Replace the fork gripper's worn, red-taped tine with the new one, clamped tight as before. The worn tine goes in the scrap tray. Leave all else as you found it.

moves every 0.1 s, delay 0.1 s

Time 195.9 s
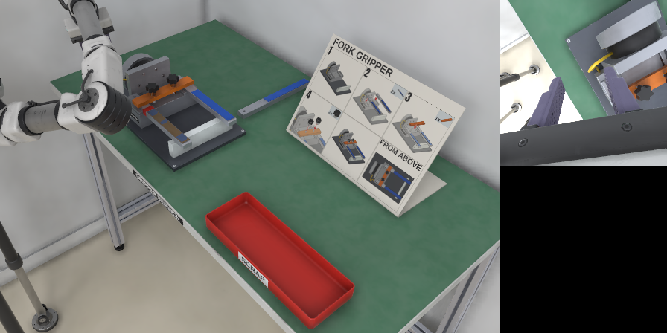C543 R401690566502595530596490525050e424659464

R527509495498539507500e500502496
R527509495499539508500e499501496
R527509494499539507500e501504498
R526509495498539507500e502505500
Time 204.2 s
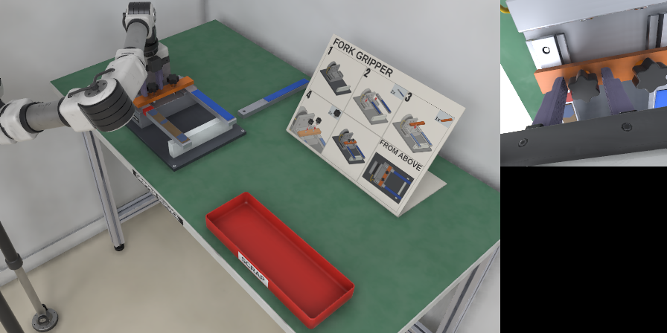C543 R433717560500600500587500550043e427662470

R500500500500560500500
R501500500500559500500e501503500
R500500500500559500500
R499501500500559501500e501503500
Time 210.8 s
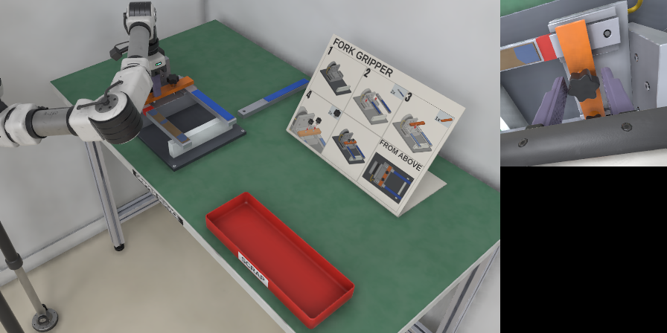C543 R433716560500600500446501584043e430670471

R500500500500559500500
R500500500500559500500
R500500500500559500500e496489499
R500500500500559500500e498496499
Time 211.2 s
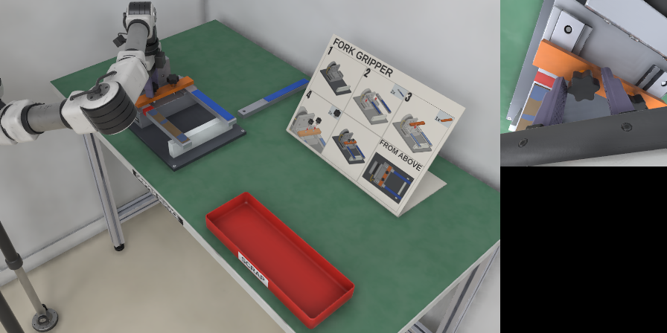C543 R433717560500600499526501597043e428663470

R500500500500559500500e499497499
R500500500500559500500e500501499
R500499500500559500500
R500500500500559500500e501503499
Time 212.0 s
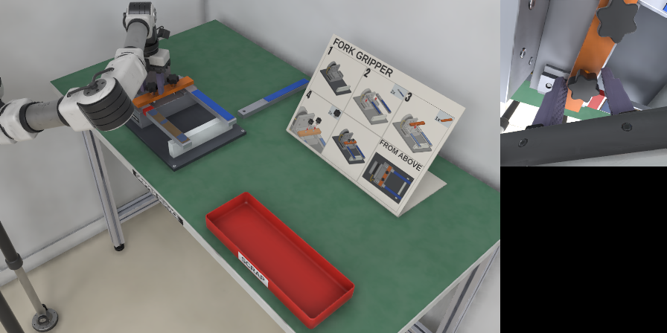C543 R433716560500600499589500454043e427662470

R501500500500559500500e500500500
R500500500500559500500
R500500500500559500500e501502500
R500500500500559500500e500501500
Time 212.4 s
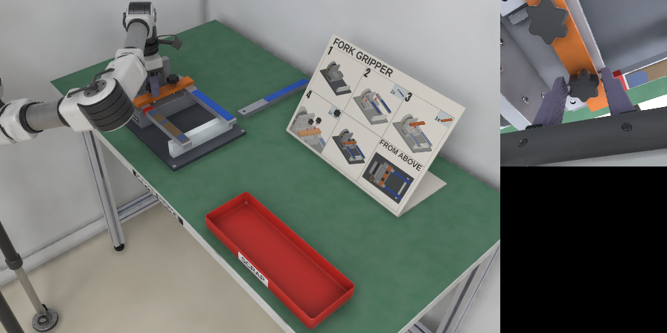C543 R433716560500600500526500404043e427661470

R500500500500559500500e503508500
R500500500500557500500e500500500
R500500500500545500500
R500500500500531500500
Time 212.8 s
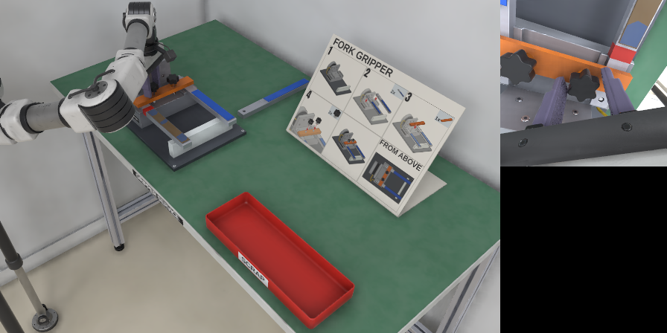C543 R433717560501600500449500414043e427661470

R500500500500519501500
R500500500500511501500
R500500500500505500500
hold
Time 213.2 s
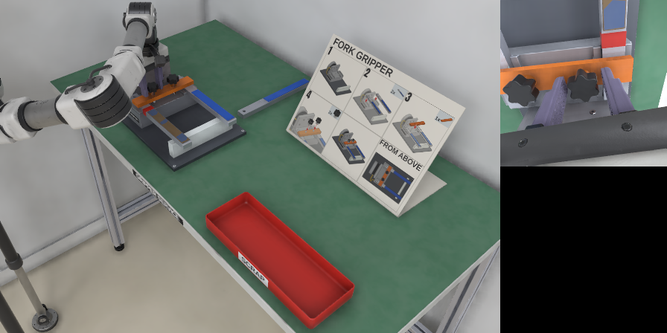C543 R433717560500600500429500430043e426659470

R500500500
R500500500500500500460
R500500500500500500460
R500500500500500500460
hold
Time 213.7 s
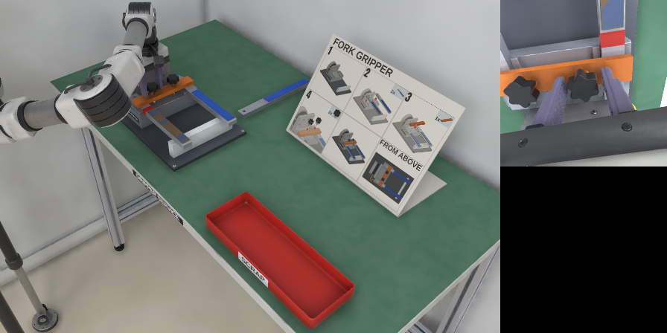C543 R433717560500600500428500430043e426659470

hold
R500500500500500500468
R500500500500496500500
R500500500500478500500
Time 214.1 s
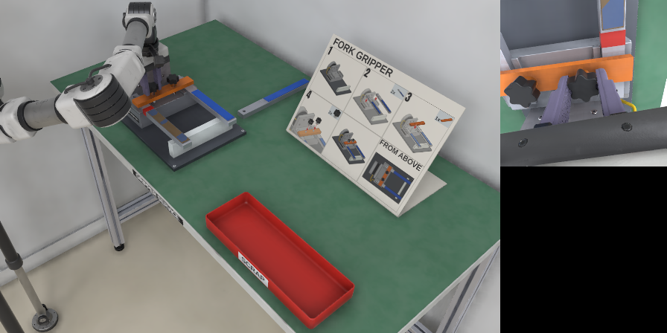C543 R433717560500600500430500429031e426659470

R500499500500457500500
R500499500500446500500e508521501
R500499500500443500500
R500499500500443500500
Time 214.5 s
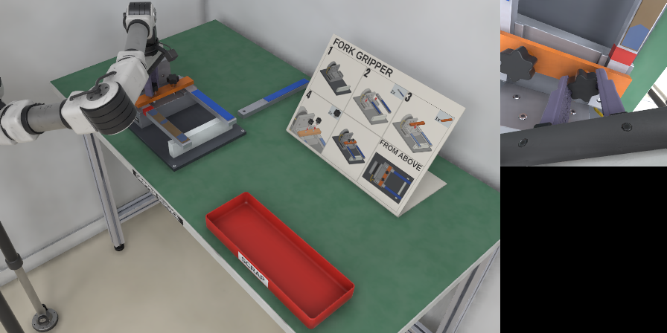C543 R433717560500600500490500401031e429666470

R500499500500443500500
R500499500500443500500
R500499500500443500500
R500499500500443500500e501503500
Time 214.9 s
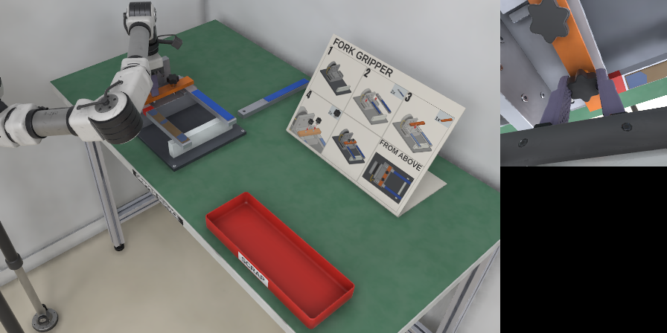C543 R433716560500600499565499424031e431673471

R500499500501443500500e500500500
R500499500501443500500
R500499500501443500500e499498499
R500499500501443500500
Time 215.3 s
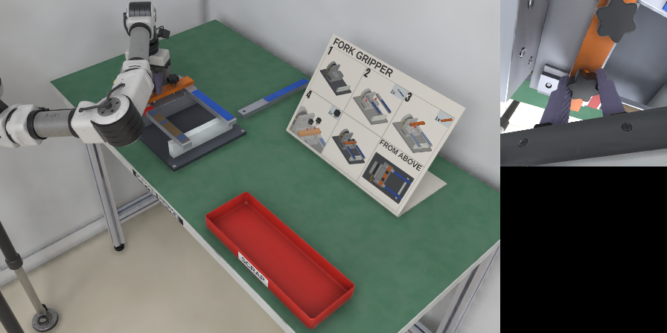C543 R433716560500600499600500494031e431673471

R500499500501443500500e501504501
R500499501501443500500e499497499
R500499500501443500500
R500499500501443500500e501505501
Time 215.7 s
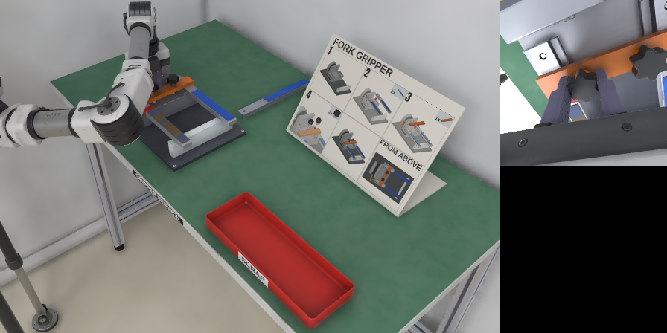C543 R433716560500600499574500567031e431672471

R500499500500443500500e499497498
R500499500501443500500
R500499500501443500500e501505500
R500499500500443500500e499497499
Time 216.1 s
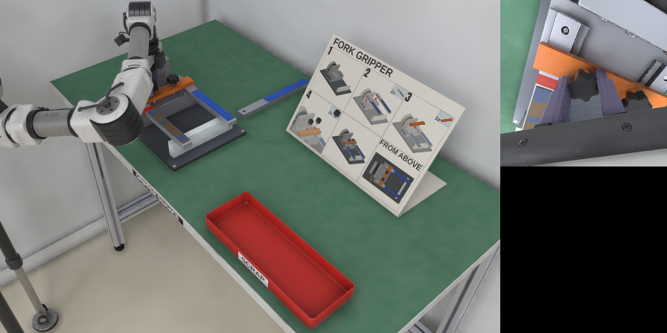C543 R433716560501600499503501600031e431674471

R500499500500443500500e499496499
R500499500500443500500
R500499500500443500500e500499500
R500499500500443500500e499496499
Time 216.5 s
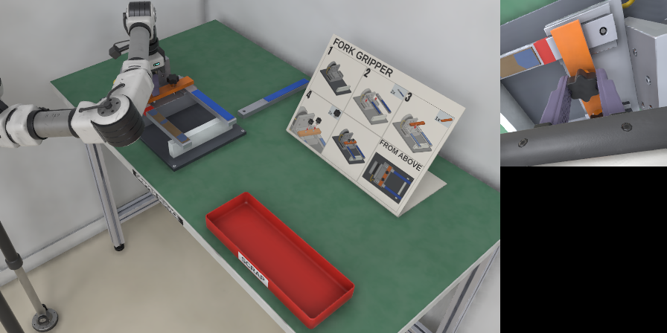C543 R433716560501600500430501571031e431673471

R500499500500446500500
R500499500500465500500
R500500500500486500500
hold
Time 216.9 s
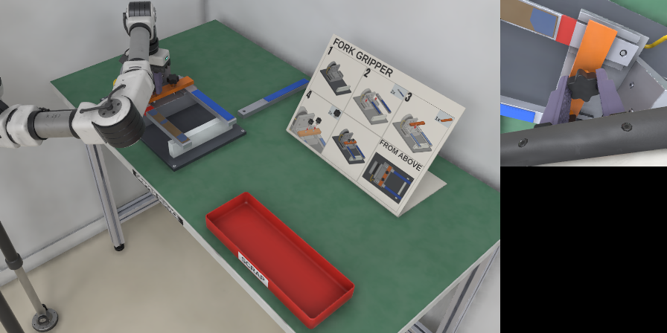C543 R433716560501600500404501528031e431674471

hold
R500500500500500500512
hold
hold
hold
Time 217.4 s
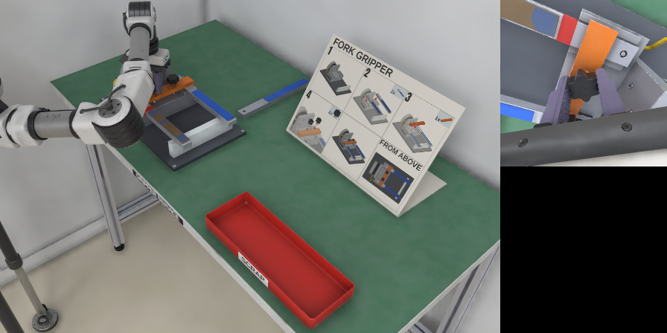C543 R433716560501600500404501528043e431674471

R500500500500504500500
R500500500500523500500
R500500500500544500500
R500500500500557500500
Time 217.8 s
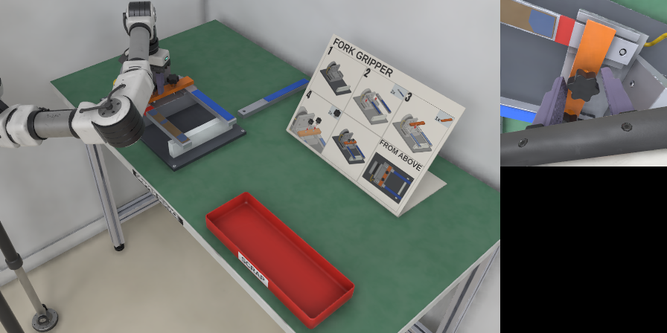C543 R433716560501600500412501547043e431672471

R500499500500559501500
R500499500500559501500
R500500500500559500500e492478496
R499500500500559500500
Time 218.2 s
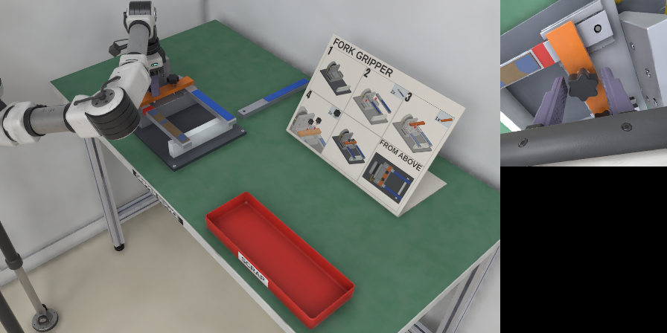C543 R433716560500600499475501597043e428665470

R499500500500559500500e496489499
R500500500500559500500e499498499
R500501500500559500500e499499499
R500500500500560500500e500501499
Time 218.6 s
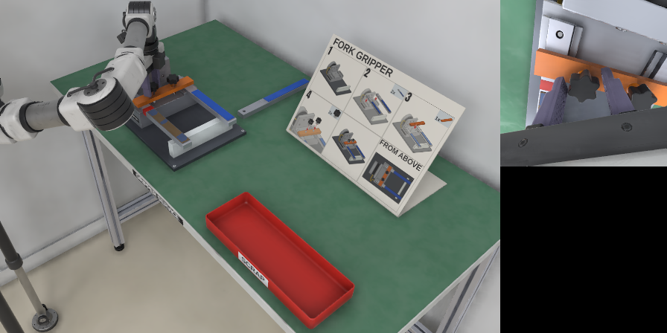C543 R433716560500600499546500589043e427662470

R500499500500560500500e500500499
R500500500500559500500e502505499
R500500500500559500500
R500500500500559500500e501503500
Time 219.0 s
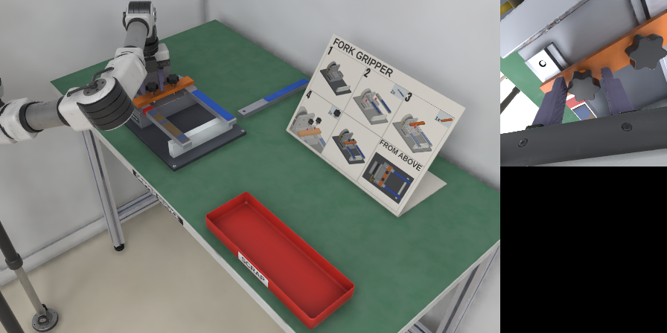C543 R433716560500600500599500515043e427662470

R500500500500559500500e500500500
R500501500500559500500e501503499
R500500500500559500500e500499500
R500500500500559500500e499498500
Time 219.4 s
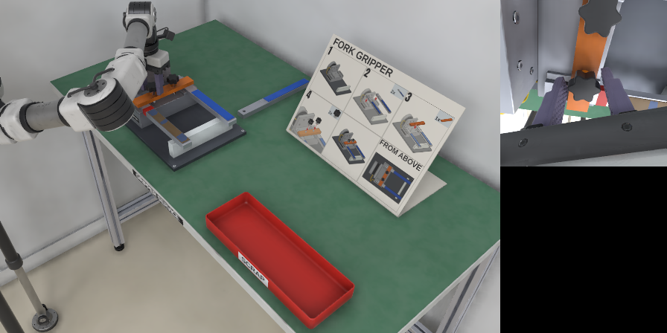C543 R433716560500600500584500445043e427662470

R500500500500559500500e500501500
R500500500500559500500e499498500
R500500500500559500500e501502500
R500499500500560500500e500499501
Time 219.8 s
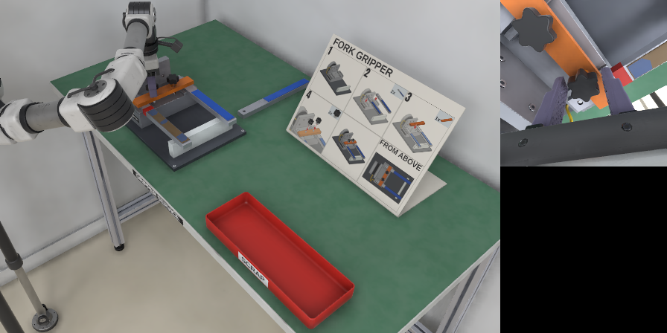C543 R433716560501600500505500400043e427661470

R500500500500557501500e500501500
R501500500500545500500e501503499
R500500500500531500500
R500500500500519500500
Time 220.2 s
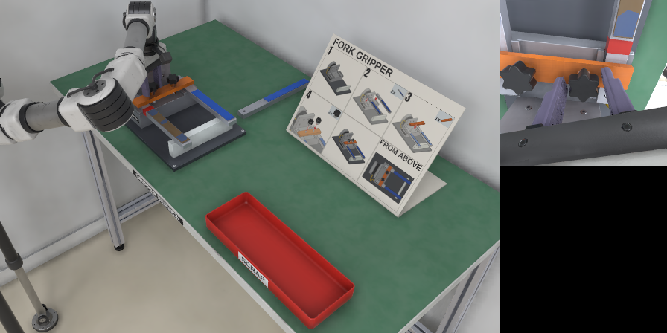C543 R433716560501600500439500421043e427662470

R500500500500511500500
R500500500500505500500
hold
hold
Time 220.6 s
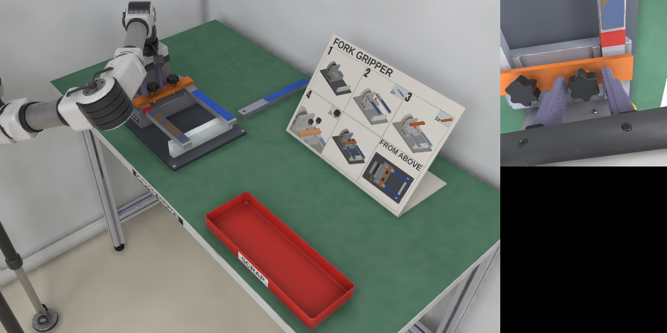C543 R433716560501600500428500431043e427661470

R500500500500500500460
R500500500500500500460
R500500500500500500460
hold
R500500500500500500490
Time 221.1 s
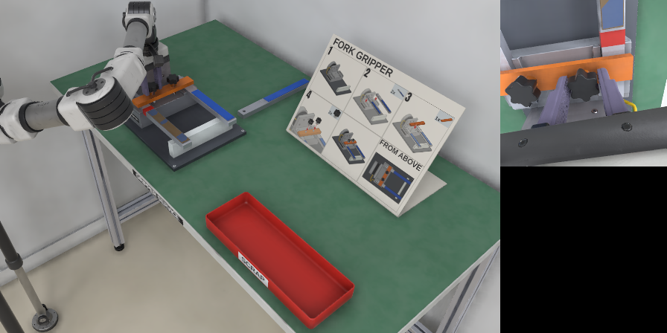C543 R433716560501600500428500431032e427661470

R500500500500500500490
R500500500500496500490
R500500500500477500500e504511501
R500500500500456500500
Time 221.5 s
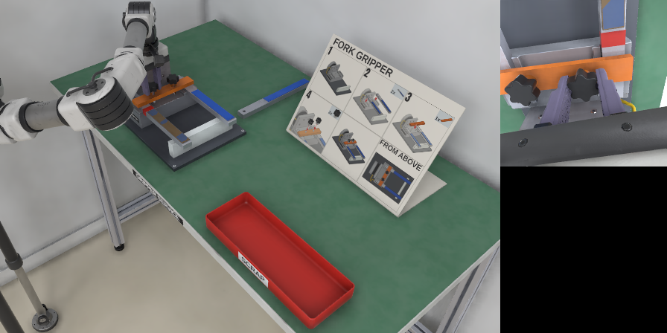C543 R433716560501600500437500423031e427662470

R500500500500444500500
R500500500500442500500
R500500500500442500500
R500500500500442500500
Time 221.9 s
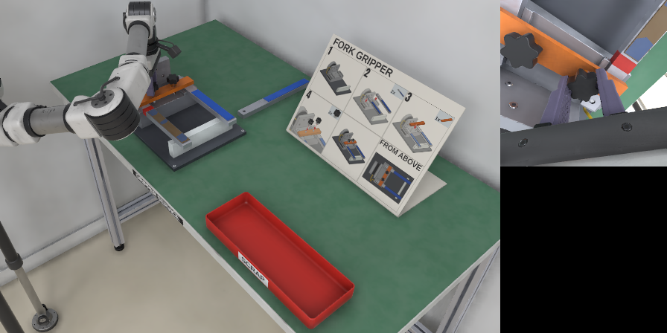C543 R433716560500600500511500401031e430670470

R500500500500441500500e503508502
R500500500500441500500e501502500
R500500500500441499500
R500500500500442499500e500501500
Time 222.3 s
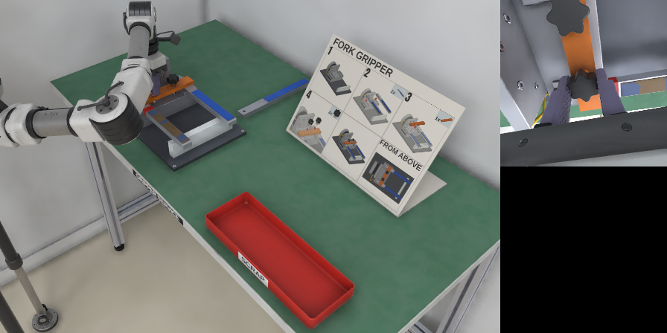C543 R433716560500600500581500441031e431672471

R500500500500442500500e499497500
R500500500500441500500
R500500501501441500500e500501500
R500500501501441500500e499497499
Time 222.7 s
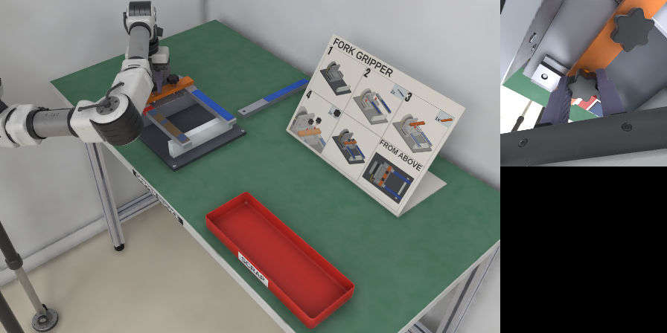C543 R433716560500600499598500520031e431673471

R500500501501442499500
R500500501501442500500e499497499
R500500501501442500500
R500500500501441500500
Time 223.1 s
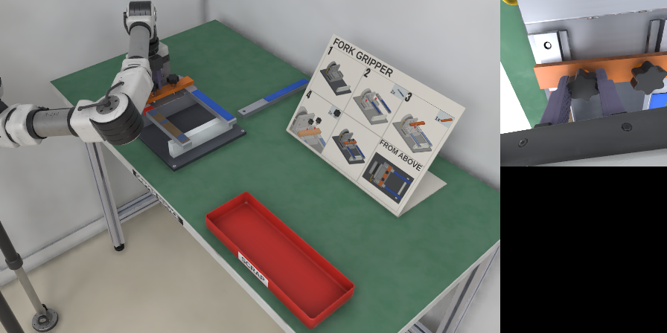C543 R433716560500600499553500585031e431672471

R500500500501441500500e500501500
R499500500501441500500e499497499
R499500500501442500500
R499500500501445500500e499498499
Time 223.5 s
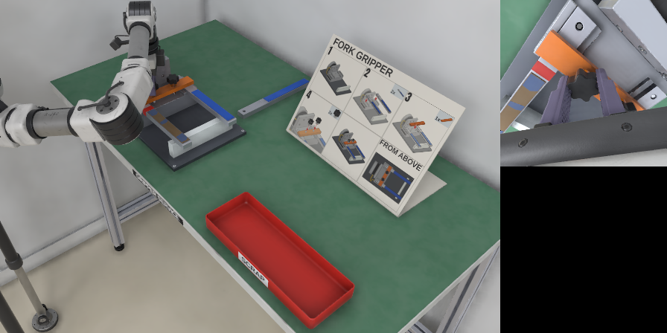C543 R433716560501600499473501596031e431673471

R500499500500464500500e497490498
R500498500
hold
hold
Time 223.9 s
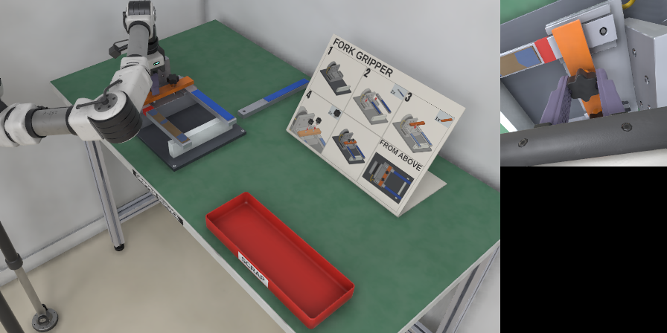C543 R433716560501600500444501583031e430671471

R500499500
hold
R500499500
R500494500
R500487500501501499500
R503475504504508496500
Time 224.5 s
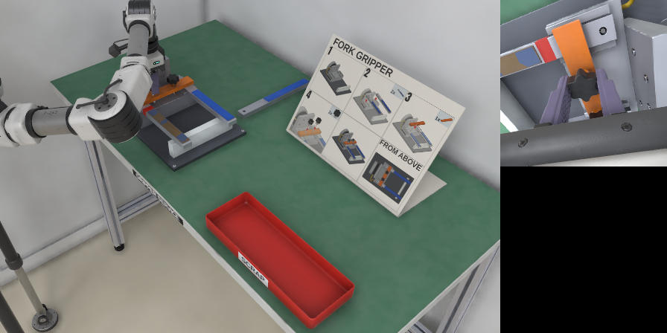C543 R433714560501600500445501583031e430669471

R508466508508516493500
R515466516511525490500
R520472522514531490500
R524483528515535493500
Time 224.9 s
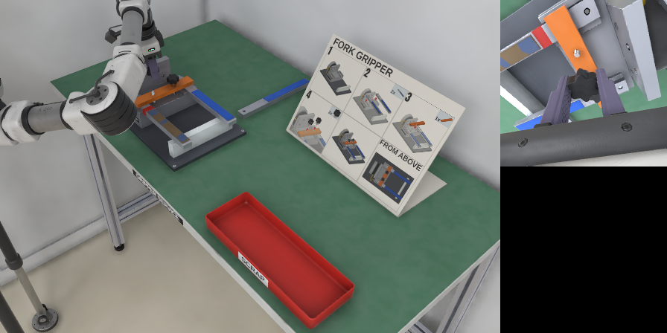C543 R437701564513599510468495595031e427661470

R526491530516536496500
R527499531515537500500e508509519
R527505531514537503500e511516523
R527512532513537505500e510515526
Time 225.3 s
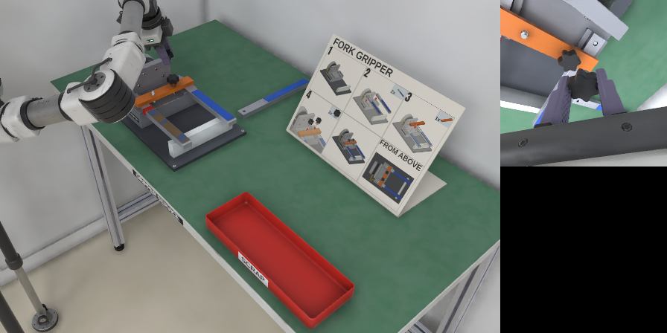C543 R446698575524595520511477597031e428661475

R527517532512537507500
R526522531510537509500
R525527530508537511500
R523533529504537514500
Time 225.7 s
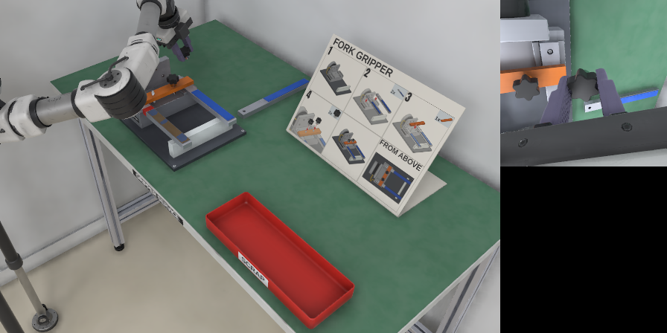C543 R458705589525594522565467568031e432667490

R521538527501536516500
R518544523496535517500
R514549518492532517500
R508547511491526515500
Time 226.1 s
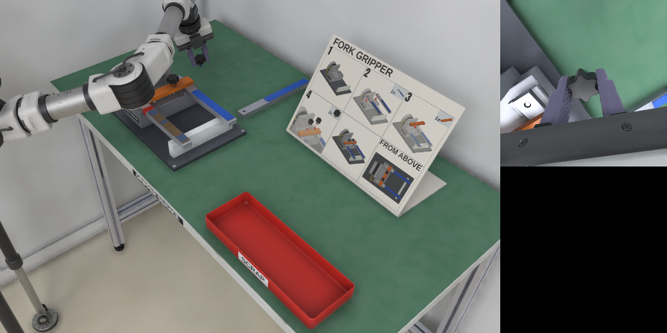C543 R466721599512599511595485527031e432675510

R503542505492518511500
R501531501495510506500
R500522501
R500514500
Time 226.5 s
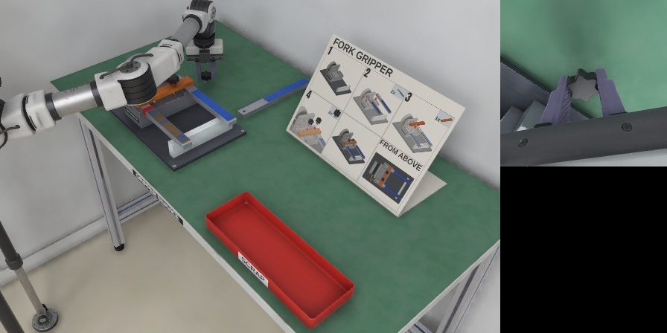C543 R468736601500600500600500505031e431682519

R499510500
hold
R500503500
hold
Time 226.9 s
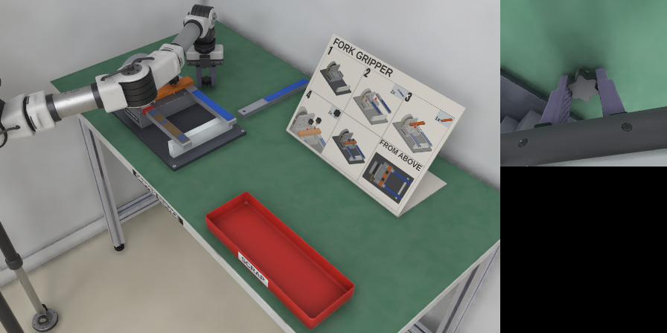C543 R468739602500600500600500505031e432683519

hold
R500500500
hold
hold
hold
R500501500500500500519
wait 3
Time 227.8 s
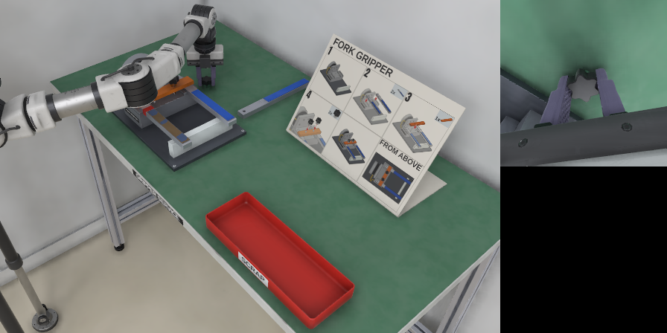C543 R468739602500600500600500505035e432683519

hold
hold
R500499500
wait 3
R500498500
R500494500
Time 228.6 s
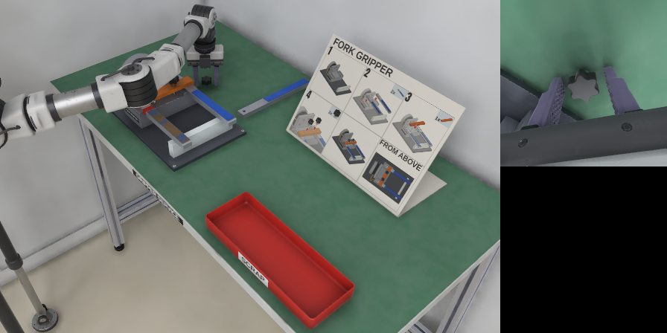C543 R468739602500600500600500505050e432683519

R500487500
R499480499501501500500
R497470495504510496500
R494461489508522493500
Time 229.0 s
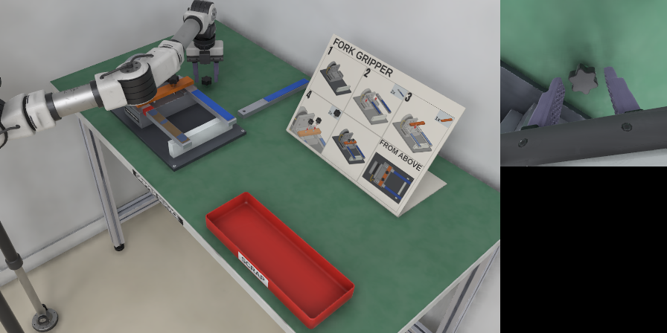C543 R468733601500600501600500503050e432679517

R489454480510532492500
R483453474510537495500
R478456469508540499500
R476461466507541503500
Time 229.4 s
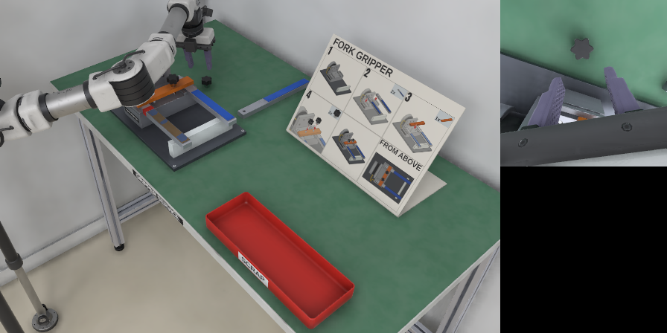C543 R464717594512599510593492465050e432670502

R475467464504542506500
R475474464502542508500
R475486466498541510500
R477498469496538512500
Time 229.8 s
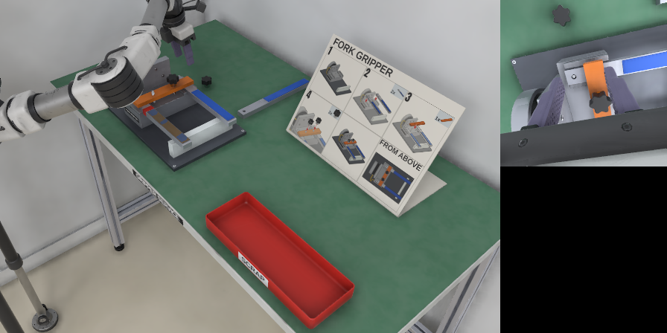C543 R452702579513599510552502415050e428657484

R484511478494530511500
R491518487495520509500
R495514496497510506500
R499506499
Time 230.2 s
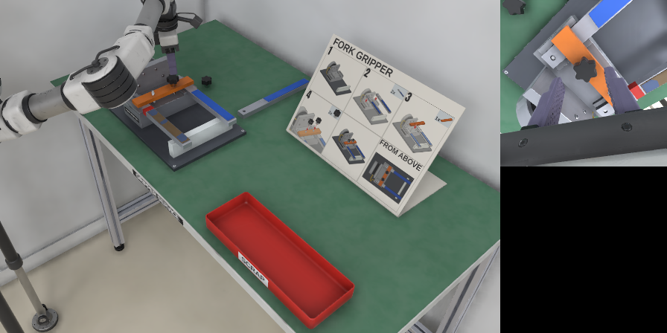C543 R447705571502600501519501402050e428657482

hold
R500500500
R500502500
R500509500
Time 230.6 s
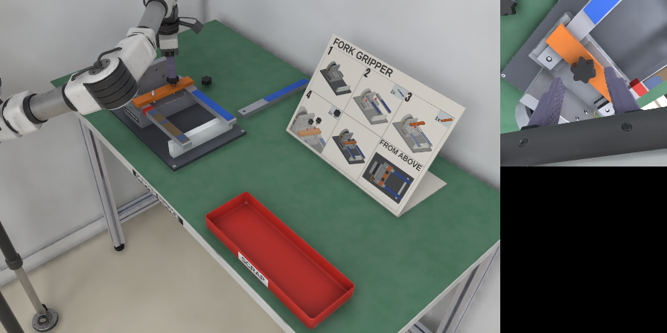C543 R446707571500600500516500401050e428657483

R500516500499500500500
R500520500
R500519501
R500515500
